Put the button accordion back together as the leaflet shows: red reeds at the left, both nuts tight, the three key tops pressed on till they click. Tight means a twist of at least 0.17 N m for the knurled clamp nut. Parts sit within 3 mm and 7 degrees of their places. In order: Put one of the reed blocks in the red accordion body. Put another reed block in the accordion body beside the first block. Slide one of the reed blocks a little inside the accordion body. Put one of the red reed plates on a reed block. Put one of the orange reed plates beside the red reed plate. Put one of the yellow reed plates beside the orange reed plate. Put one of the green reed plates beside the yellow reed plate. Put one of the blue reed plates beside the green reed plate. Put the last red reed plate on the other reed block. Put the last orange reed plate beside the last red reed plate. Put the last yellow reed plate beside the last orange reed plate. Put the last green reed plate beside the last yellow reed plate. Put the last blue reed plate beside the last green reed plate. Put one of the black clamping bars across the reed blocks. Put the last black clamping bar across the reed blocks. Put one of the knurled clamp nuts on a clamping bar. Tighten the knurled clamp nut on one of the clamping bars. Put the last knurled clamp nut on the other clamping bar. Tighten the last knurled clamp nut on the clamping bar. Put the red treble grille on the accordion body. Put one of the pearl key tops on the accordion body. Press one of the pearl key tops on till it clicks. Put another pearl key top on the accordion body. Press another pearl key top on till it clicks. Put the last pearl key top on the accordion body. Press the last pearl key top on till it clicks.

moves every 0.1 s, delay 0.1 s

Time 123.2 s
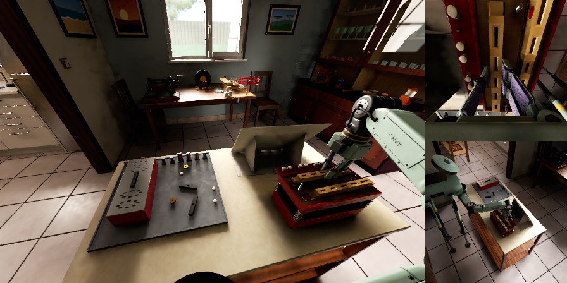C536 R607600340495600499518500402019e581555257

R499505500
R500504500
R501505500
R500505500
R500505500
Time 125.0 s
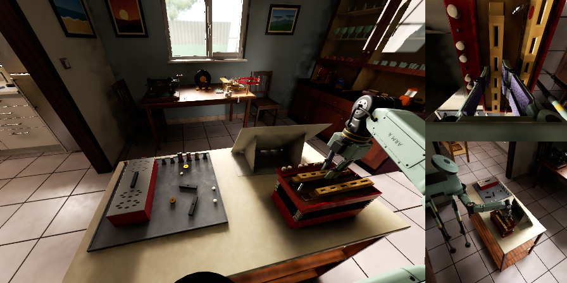C535 R607600340495600499519500402019e581555257

R500506500500501500500
R500506500
R500505500
R500506500
R500505500
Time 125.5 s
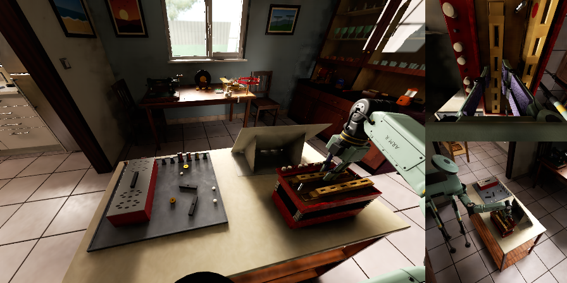C535 R607602340495600499518500402019e581556257

hold
hold
R500496500
R500490500500500500500
R500490501
R500495500
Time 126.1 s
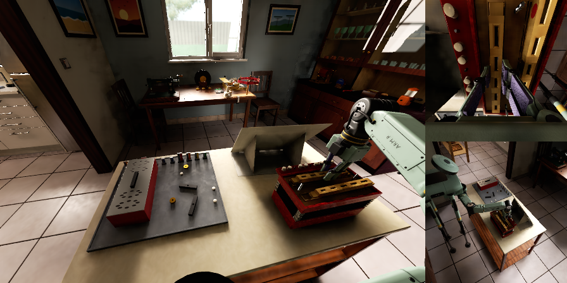C536 R607601340495600499518500402019e581556256

hold
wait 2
R500501500
R501503500
R501505500
R501506500500499500500
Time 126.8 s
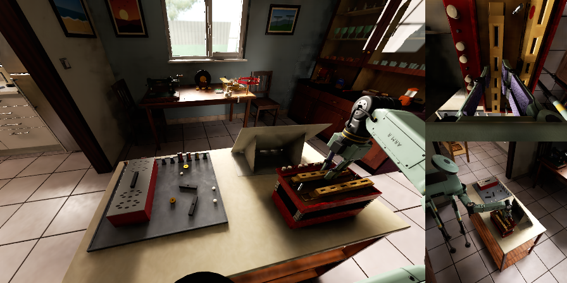C536 R607600340495600499518500402019e581555257

R501506500
R500506500
R500505500
hold
hold
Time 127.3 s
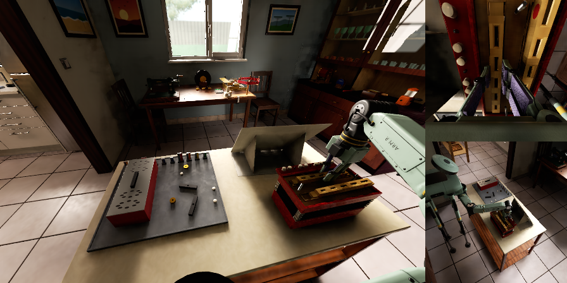C535 R607603340496600499519500402019e582557256

R501502500500500501514
R501501500500500501510
hold
hold
hold
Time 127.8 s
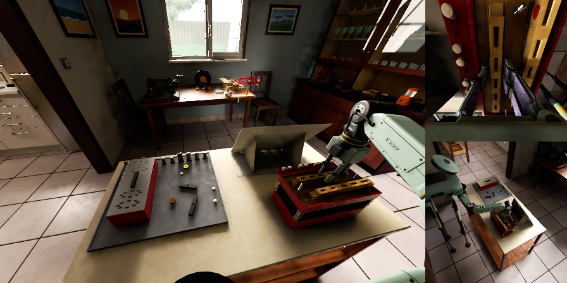C536 R607603340495600499519500402030e582557256

hold
R500482499
R501465496
R504462487500500498500
R508472477501501496500
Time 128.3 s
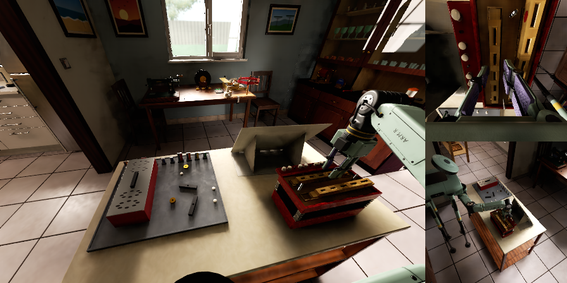C536 R607594339495600499519500402030e581554257

R510484472501501495500
R510494472501500495500
R507506481500500497500
R504512489
R501511496
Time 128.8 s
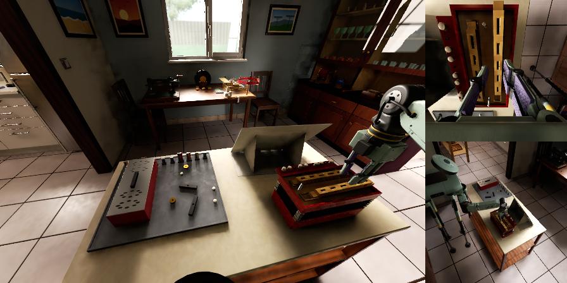C535 R612590327503600501518500402030e580549244

hold
R500500500
hold
hold
R500511500500499499500
R500521500
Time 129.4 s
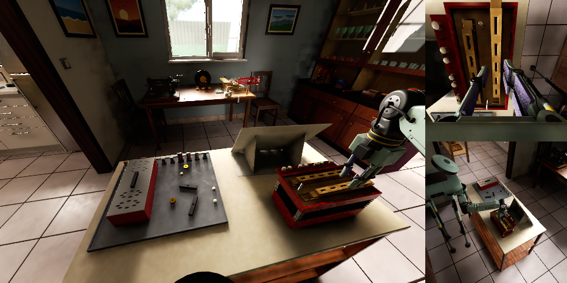C536 R612592326503600500518500402030e580550243

R500524500
R500518500
R500509500
R500503499
hold
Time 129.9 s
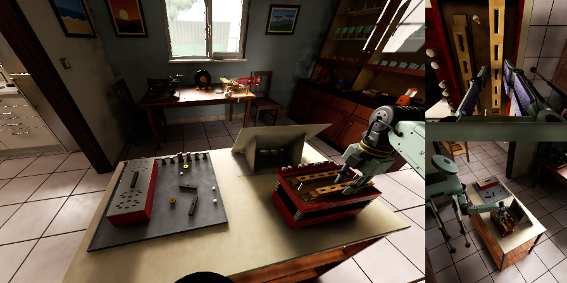C536 R612601326503600500518500402030e581554241

R500500500500500500482
hold
hold
hold
hold
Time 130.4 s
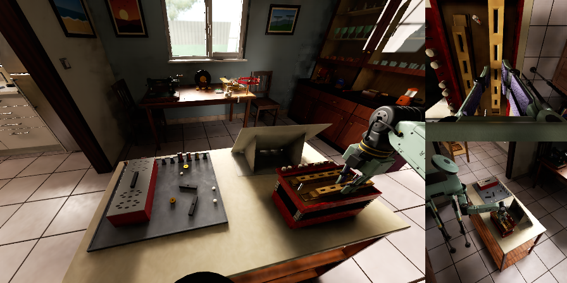C535 R612601326503600500518500402020e581554241

hold
hold
hold
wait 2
R499496500500500501500
R497492500500500503500
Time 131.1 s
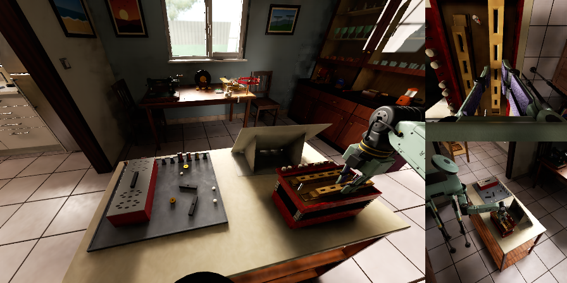C535 R612601326503600500518500402019e581554241

R493491498
R489494497500500502500
R487497497
R486499497
R489501498
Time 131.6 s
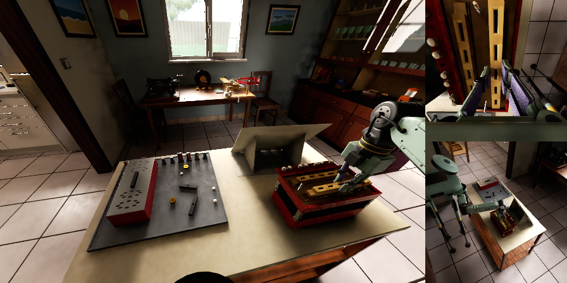C535 R607598325500600500518500402019e581553240

R494502499
hold
hold
hold
R499500500
hold
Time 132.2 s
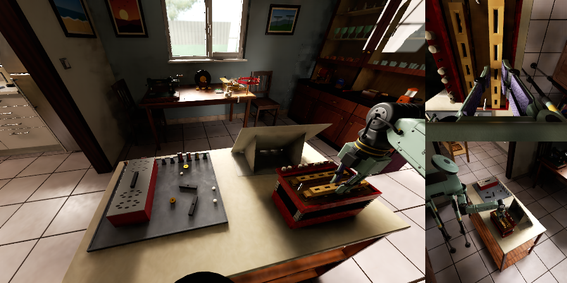C535 R605598325500600500518500402019e581553239

hold
hold
R501502500
R501504500
R500505500
R500505499
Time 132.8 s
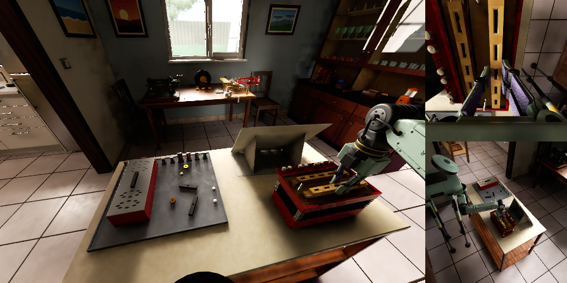C536 R605599325500600500518500402019e581553239

R500505499500501500500
R500505500
R500505500
R500505500
hold
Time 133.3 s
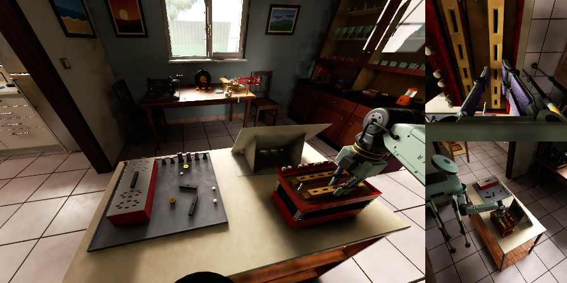C536 R605602325500600500518500402019e581554238

R500502500
hold
hold
R500501500500500499514
R500501500500500499510
hold
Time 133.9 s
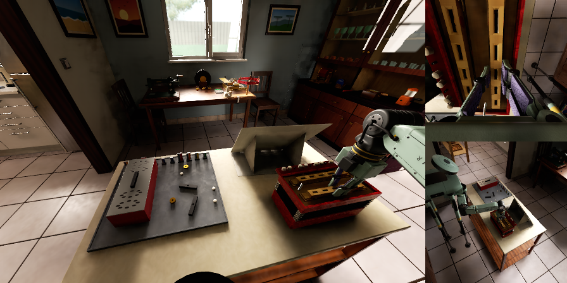C535 R605603325499600500518500402020e581555238

hold
R500499500
hold
hold
hold
R499487500
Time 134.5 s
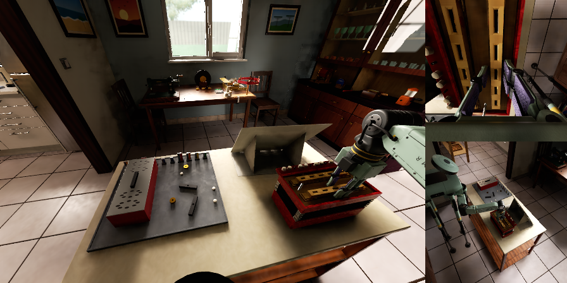C535 R605603325500600500518500402029e581554238

R495475502500500500485
R480473510
R463481518
R449491525
R442497528e498494523
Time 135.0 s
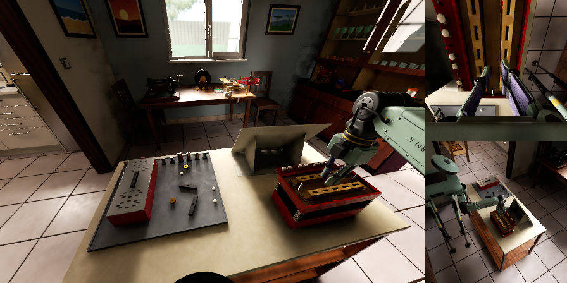C536 R594593330500600500518500402015e580549241

R437500530e498496528
R437501530e500506533
R439501529e499507536
R440502529500499501500e494500538
R439502529e489494540
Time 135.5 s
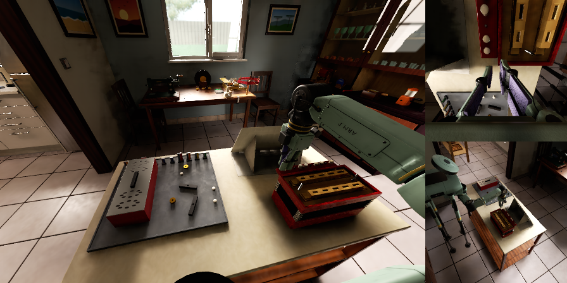C536 R561593346500600500518500402014e579549256

R440502528e486494541
R438502529e483494544
R438502530e479494546
R439502529e476496546
R439502529e476509550
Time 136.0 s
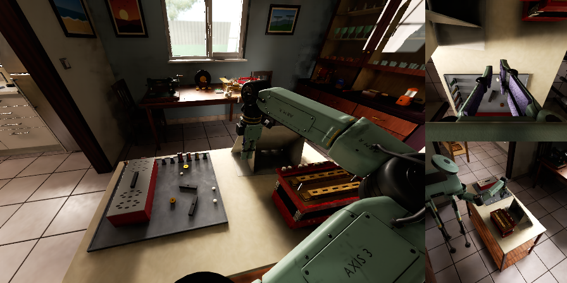C535 R529594361500600499519499402014e570545279

R439504529e473513550
R438507530e467509548
R440511529
R439514529
R441516529
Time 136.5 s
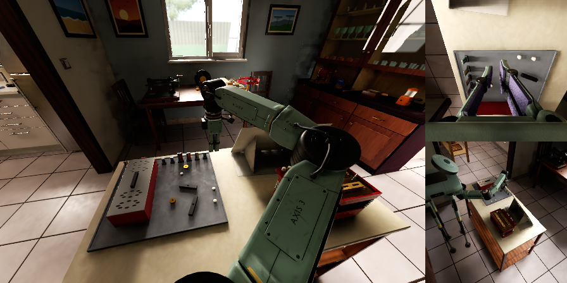C535 R496598377500600499518499402014e554549305

R440517529
R442517529
R443517528
R447520525
R457521521
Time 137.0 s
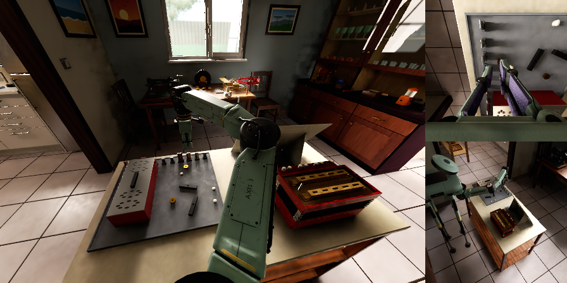C536 R465607392500600499519499402014e528553324

R472522515
R486519509
R497512504
hold
hold
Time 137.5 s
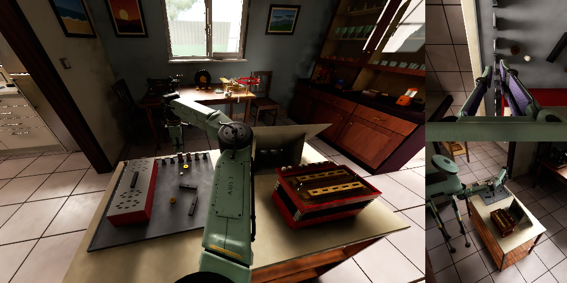C536 R454615397500600500518500402014e514559330

hold
hold
R499512501
R497523501
R498525501
R499519501
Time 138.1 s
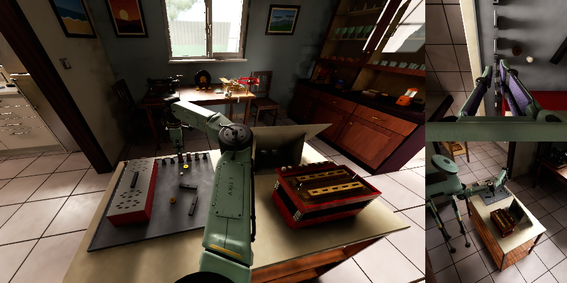C535 R454620397500600500518500402014e515562330

R500510500
hold
hold
R500500500500500500486
hold
hold
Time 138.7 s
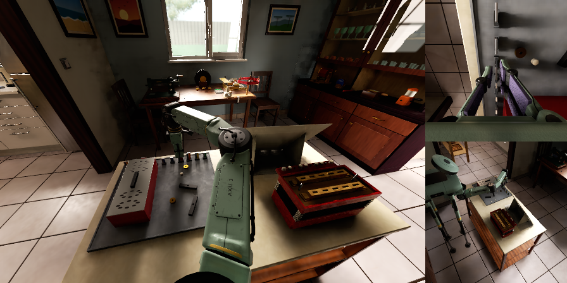C535 R454625397500600500519500402014e515564331

hold
hold
hold
hold
hold
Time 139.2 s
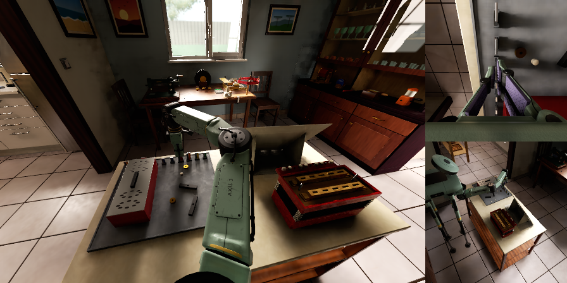C536 R454625397500600500519500402003e515564331

hold
hold
R500493500
R500485500
R501475499
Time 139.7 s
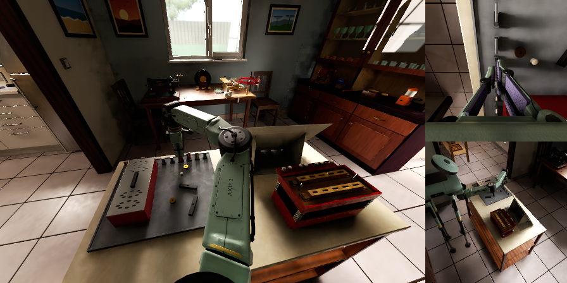C536 R454623397500600500519500402003e515564331

R504468498
R515463492
R527464484
R541471477
R551479471e552488476
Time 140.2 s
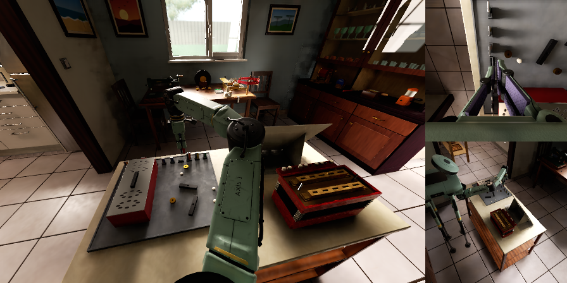C536 R461606393500600501519501402003e520555327

R556486469
R558487469
R558487470
R558487470
R559488471
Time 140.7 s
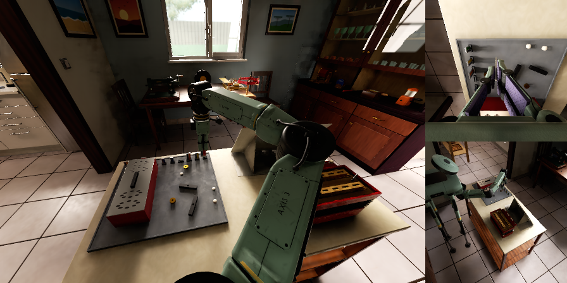C535 R491598377500600501519501402003e547549311

R559488472
R559488473
R559488474
R560489474e526503459
R560489475e523505460
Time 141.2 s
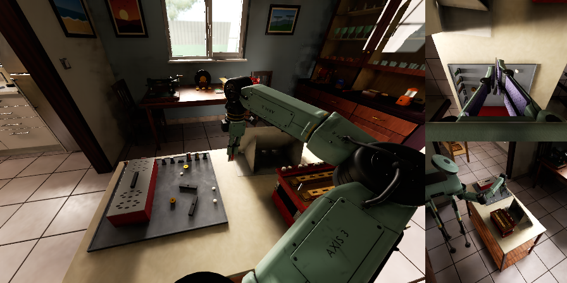C535 R521592362500600501519501402003e566547288

R562489475e520504460
R561489476e516503462
R561490477e513503465
R562491478e511504468
R562492479e509505471
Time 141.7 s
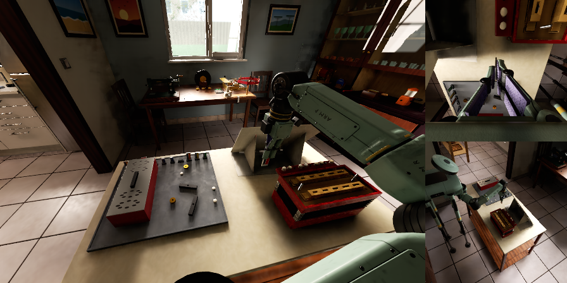C536 R554586349499600500519500402003e577549267

R561494479
R563495480
R563496481
R563496481
R562496482
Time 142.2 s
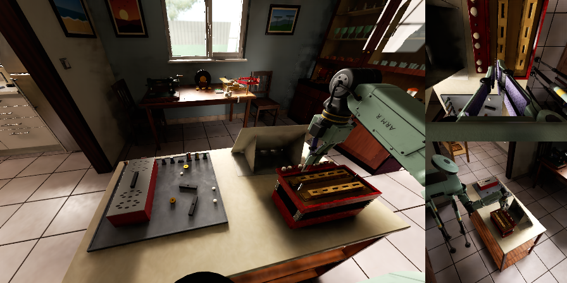C535 R586583339499600500519500402003e580551254

R563495483
R563496485
R557501487
R547506489
R530511494
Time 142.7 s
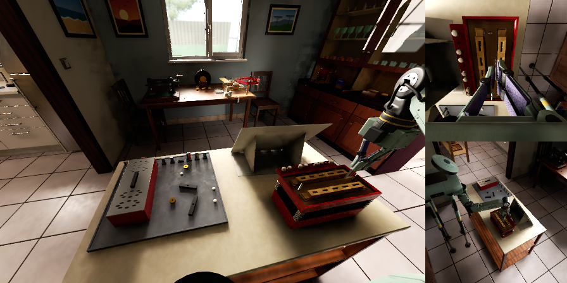C535 R618582330499600500519500402003e580552254

R516514497
R506510500
hold
R500500501
hold
hold
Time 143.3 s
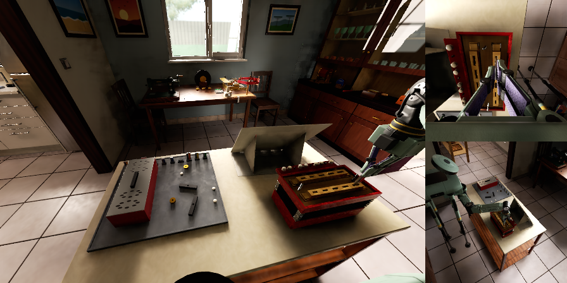C535 R624586328500600500519500402003e581554255

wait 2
R500501500
R501503500500501500500
R501505500
R501506500
R500506500
R500506500
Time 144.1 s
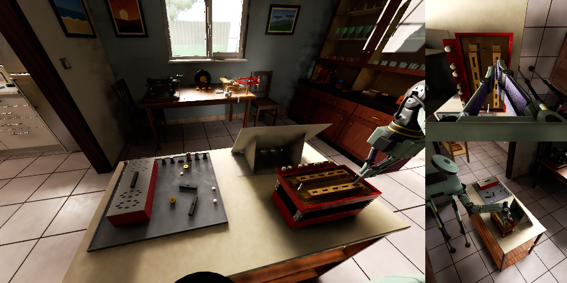C536 R625588329500600500518500402003e581555255

R500508500
R500510501
R500498501
R500491500
hold
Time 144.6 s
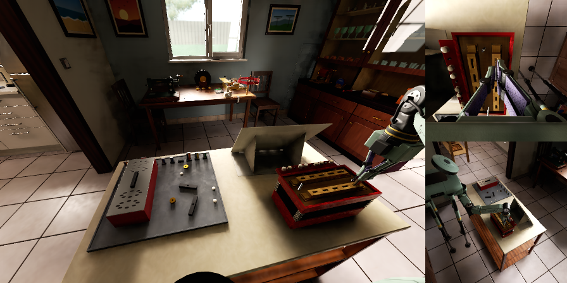C536 R624590329499600500518500402003e581556254

hold
hold
hold
R500496500
R500493500
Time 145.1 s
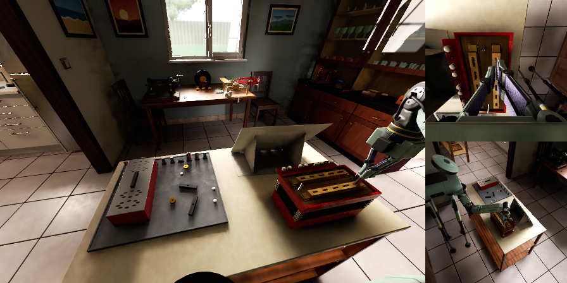C535 R625588329500600500518500402003e581555255

R500494500
R500497500
hold
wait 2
R500501500
R500504500
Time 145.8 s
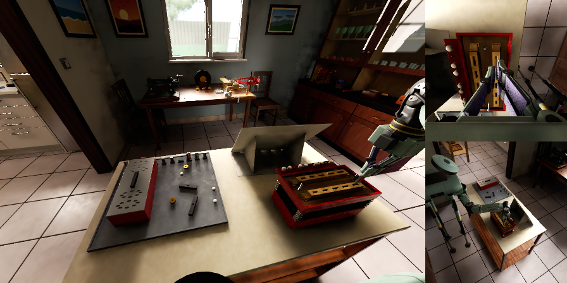C535 R625586328500600500518500402003e581554255

R500506500
R500506500
R500505500
R500505500
R500506500
